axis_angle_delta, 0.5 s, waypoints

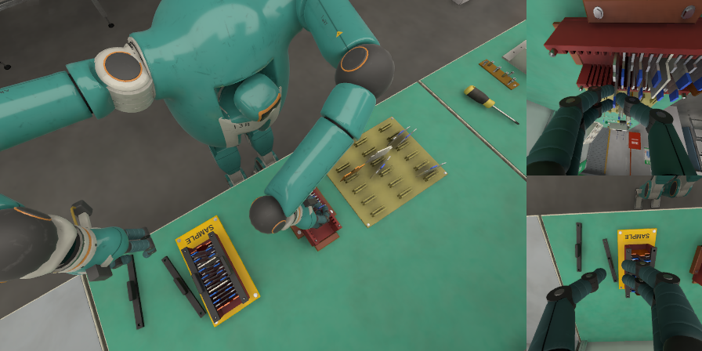R 342 -389 236, 0 0 -100, 0 100 0, 21, tips 0 -20 145, 12 18 147, -12 18 147. L 449 16 85, 12 62 -78, -99 10 -7, 0, tips 0 10 145, 12 -8 147, -12 -7 147. Base. Camera 500 -175 713, -32 17 -93, 53 85 -3

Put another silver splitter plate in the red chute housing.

right gripper: 2.2; thumb: 0.0 0.0 0.0; index: 0.0 0.1 0.0; middle: 0.0 0.1 0.0
left position: 0.0 0.4 3.2; rotation: -0.41 -0.50 0.77 2.2; gripper: 0.9; thumb: 0.0 0.4 0.0; index: 0.0 -0.5 0.0; middle: 0.0 -0.6 0.0
base: 0.0 0.0 0.0
